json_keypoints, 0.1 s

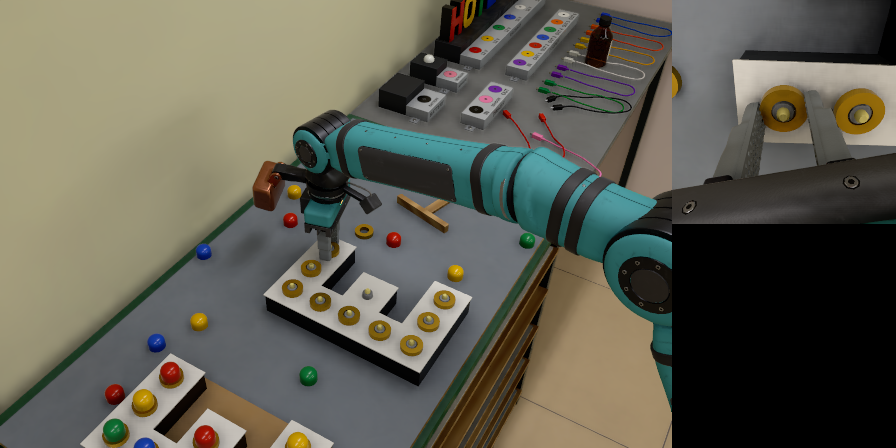R 890 -111 64, 0 0 -100, -32 95 0, 33. Camera 309 613 927, 46 -59 -66, -80 -60 -2
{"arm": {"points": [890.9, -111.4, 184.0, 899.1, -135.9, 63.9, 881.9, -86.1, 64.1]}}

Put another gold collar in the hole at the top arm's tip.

{"arm": {"points": [890.8, -111.7, 184.6, 900.8, -141.4, 64.5, 880.1, -81.2, 64.7]}}
